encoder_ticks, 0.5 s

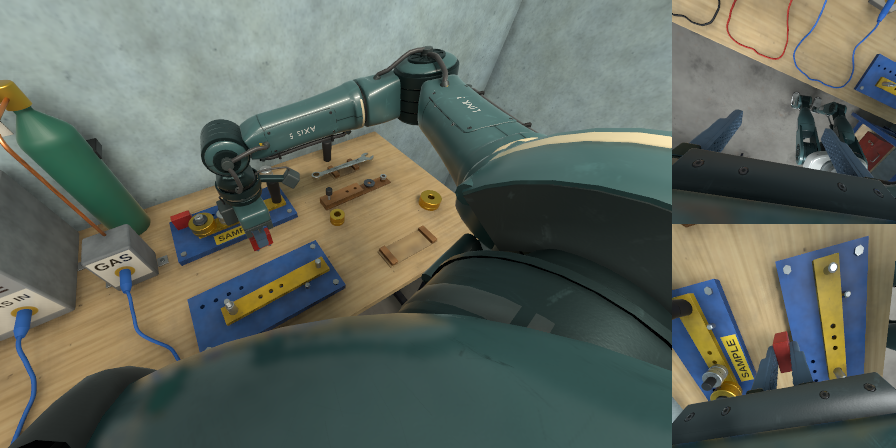R joints 87 39 -98 107 -95 82 -11, 429 -142 91, 0 -1 -100, -98 18 0, 17. L joints 20 114 10 131 -53 96 -138, 259 327 326, 0 0 -100, 0 -100 0, 110. Torso joints 437. Base. Head -41 50. Camera 88 -51 510, 49 -42 -77, -66 -76 0
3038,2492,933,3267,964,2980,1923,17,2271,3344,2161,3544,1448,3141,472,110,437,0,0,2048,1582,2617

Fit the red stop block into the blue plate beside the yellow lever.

3011,2271,932,3183,945,2974,2065,0,2274,3337,2153,3550,1440,3138,476,110,441,0,0,2048,1582,2617
